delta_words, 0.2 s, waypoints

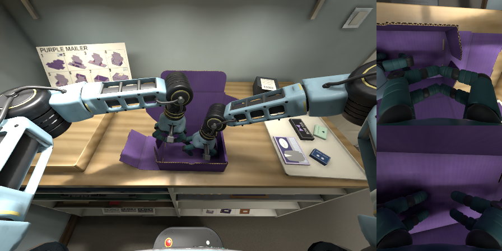R 34 507 292, -24 97 1, -97 -24 1, 36, tips 19 -26 111, 19 26 110, -19 26 110, -19 -26 111. L -70 413 295, -20 98 1, -98 -20 3, 0, tips 19 6 109, 19 -6 110, -19 -5 110, -19 7 109. Base. Head 0 49. Camera 511, 0 75 66, 100 0 0

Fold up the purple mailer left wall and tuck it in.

R right 1 down 10 tipleft 1 open 7t500488505i500501499m500500500r500495503 L right 1 down 1 away 1 tipaway 0 open 1t500499499i500504497m500503497r500498498 B500500500 E500499
